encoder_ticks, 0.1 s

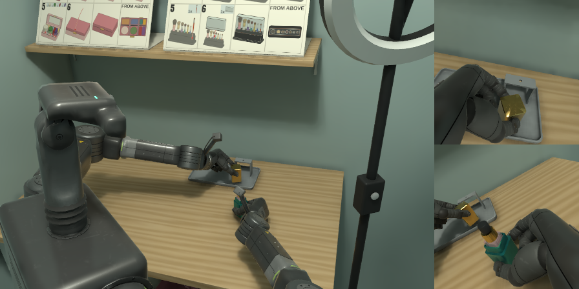R joints 73 10 -90 80 16 -27 129, 559 197 828, 0 87 -50, 100 0 0, 16, tips 15 26 124, 15 69 125, 7 45 63, -10 43 55, -22 42 51. L joints 84 59 -92 97 25 -55 139, 647 341 857, 61 -35 -71, -50 -86 0, 17, tips 15 -24 124, 16 -68 125, 6 -44 69, -10 -40 61, -21 -40 55. Torso joints 219. Base. Camera -54 -581 1616, 49 72 -49, 81 -59 -5
2877,2158,1025,2956,2228,1742,3515,16,15,26,124,15,69,125,7,45,63,-10,43,55,-22,42,51,3003,2722,1000,3155,2338,1420,3630,17,15,-24,124,16,-68,125,6,-44,69,-10,-40,61,-21,-40,55,219,0,0,2048

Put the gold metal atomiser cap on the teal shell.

2877,2157,1023,2954,2229,1741,3514,1,16,47,117,18,48,119,7,44,63,-10,43,55,-22,41,51,3029,2771,1012,3198,2385,1442,3563,2,16,-38,121,17,-55,122,6,-44,66,-10,-40,60,-21,-40,53,218,0,0,2048
